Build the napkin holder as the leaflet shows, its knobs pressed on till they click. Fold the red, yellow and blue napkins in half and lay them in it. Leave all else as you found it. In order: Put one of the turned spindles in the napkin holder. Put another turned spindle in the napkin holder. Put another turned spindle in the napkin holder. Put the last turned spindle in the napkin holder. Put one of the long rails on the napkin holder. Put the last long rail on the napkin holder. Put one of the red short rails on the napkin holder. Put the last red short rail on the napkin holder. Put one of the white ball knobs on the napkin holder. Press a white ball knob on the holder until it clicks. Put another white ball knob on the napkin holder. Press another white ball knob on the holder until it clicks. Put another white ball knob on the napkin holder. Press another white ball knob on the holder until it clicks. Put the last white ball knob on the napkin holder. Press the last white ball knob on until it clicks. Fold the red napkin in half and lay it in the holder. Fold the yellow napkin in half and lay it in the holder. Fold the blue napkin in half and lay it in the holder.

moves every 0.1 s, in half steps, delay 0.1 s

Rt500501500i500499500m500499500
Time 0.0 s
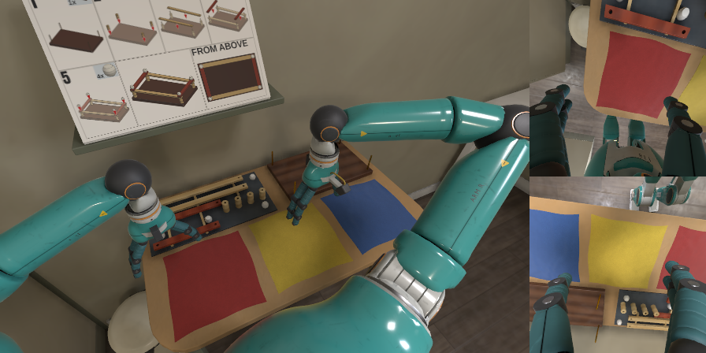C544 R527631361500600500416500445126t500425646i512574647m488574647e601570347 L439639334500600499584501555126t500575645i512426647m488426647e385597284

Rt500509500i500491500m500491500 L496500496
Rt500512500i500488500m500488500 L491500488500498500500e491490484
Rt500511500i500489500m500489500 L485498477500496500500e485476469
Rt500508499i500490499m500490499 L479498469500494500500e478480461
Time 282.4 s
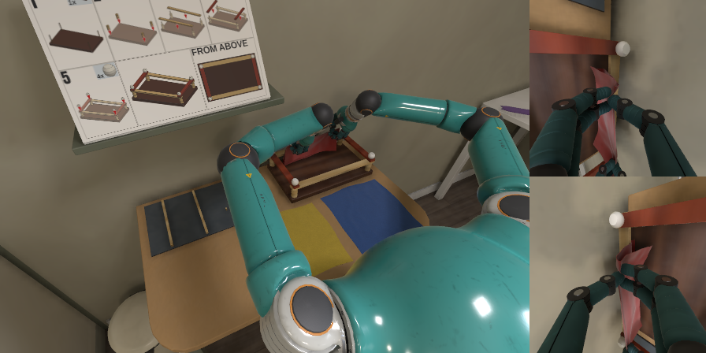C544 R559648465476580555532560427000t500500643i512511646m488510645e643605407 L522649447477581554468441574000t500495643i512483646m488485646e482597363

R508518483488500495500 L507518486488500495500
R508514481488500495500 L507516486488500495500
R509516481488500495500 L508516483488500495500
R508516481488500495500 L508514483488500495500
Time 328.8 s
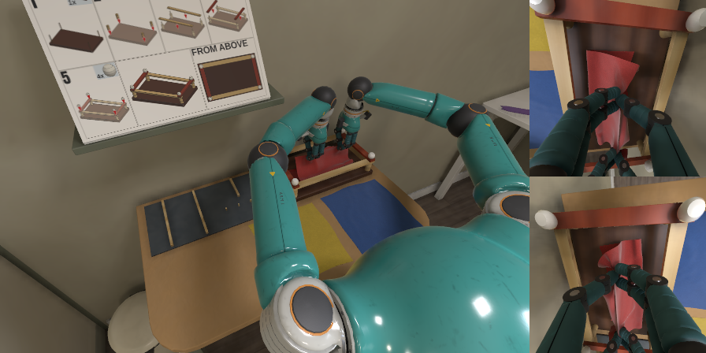C544 R565653451495599512540513410000t500492646i512504648m488504648e634604409 L537654437495599513460486591000t500506646i512496648m488496647e498600368

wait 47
R501496498502500501500 L500496500501500502500
R501492498504500501500 L501490498502500501500
R501486496505500503500 L503486495505500503500
R500482494505500503500 L502482493507500502500
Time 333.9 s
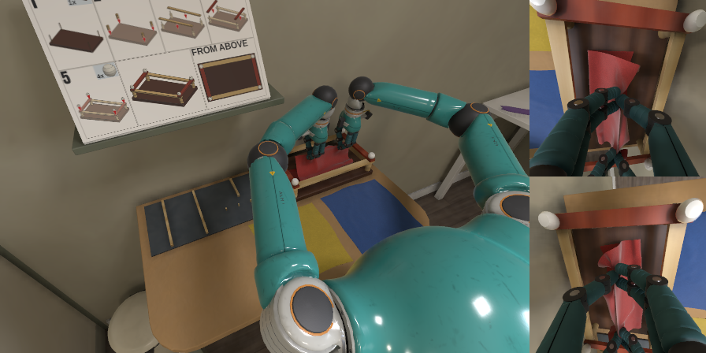C544 R565651450493599515540516410000t500492646i512504648m488504648e636603408 L537652437493599515460484590000t500506646i512496648m488496647e497599367

R502476493507500504500 L502476491509500502500
R504472493509500504500 L504470491509500504500
R504466491512500505500 L504466491510500506500
R502464493514500505500 L504464491512500505500
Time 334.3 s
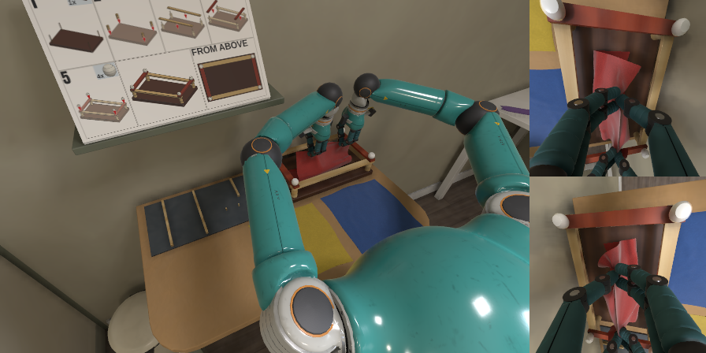C544 R566645449490597522539524411000t500492646i512504648m488504648e640600407 L537646435490597521461476589000t500506646i512496648m488496647e494595366

R501462496514500507500 L500462494514500507500
R500460500514500507500 L499462498514500507500
R499460502516500506500 L499462502516500506500
R497462505516500506500e515482494 L499462504516500506500
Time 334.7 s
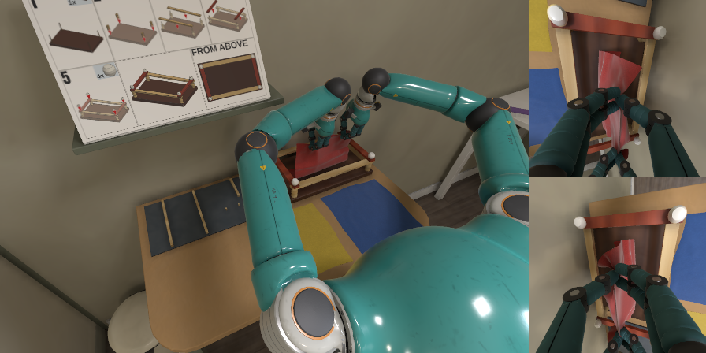C544 R566636449486594532538535415000t500492646i512504648m488504648e643597406 L537638435486594532462465585000t500506646i512496648m488496647e491590364

R496462507516500506500e511484493 L497462505517500508500
R496462509517500508500e511486493 L496460507517500508500
R496466509515500509500e509486494 L494464510514500507500
R497464511514500507500e507492496 L495464512514500507500
